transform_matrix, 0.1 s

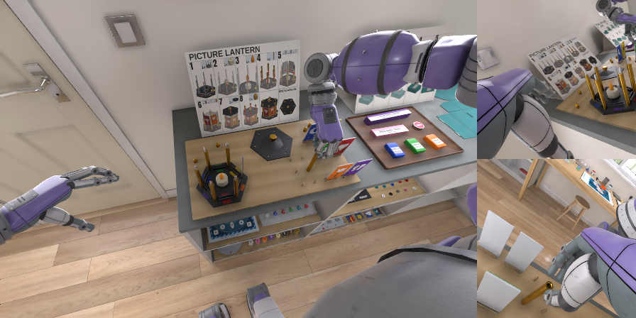R 344 -379 953, 0 1 -100, -99 13 0, 22, tips 15 29 124, 24 65 125, 7 65 125, -10 41 66. L 366 207 994, 12 -45 -88, -67 62 -41, 96, tips 15 12 123, 21 -106 124, 4 -106 125, -13 -107 122. Base. Head -21 55. Camera 98 -26 1401, 54 -20 -82, -35 -94 0
right matrix: -0.130 -0.991 -0.003 0.344 -0.991 0.130 0.010 -0.379 -0.010 0.004 -1.000 0.953; gripper: 0.022; thumb: 0.015 0.029 0.124; index: 0.024 0.065 0.125; middle: 0.007 0.065 0.125; ring: -0.010 0.041 0.066
left matrix: -0.730 -0.674 0.117 0.366 -0.643 0.618 -0.453 0.207 0.233 -0.405 -0.884 0.994; gripper: 0.096; thumb: 0.015 0.012 0.123; index: 0.021 -0.106 0.124; middle: 0.004 -0.106 0.125; ring: -0.013 -0.107 0.122
base: 0.000 0.000 0.000
head: -0.359 0.956

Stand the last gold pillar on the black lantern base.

right matrix: -0.122 -0.993 0.003 0.344 -0.993 0.122 -0.001 -0.380 0.001 -0.003 -1.000 0.926; middle: 0.007 0.066 0.125; ring: -0.010 0.040 0.065
left matrix: -0.729 -0.674 0.115 0.366 -0.643 0.618 -0.453 0.207 0.234 -0.405 -0.884 0.993
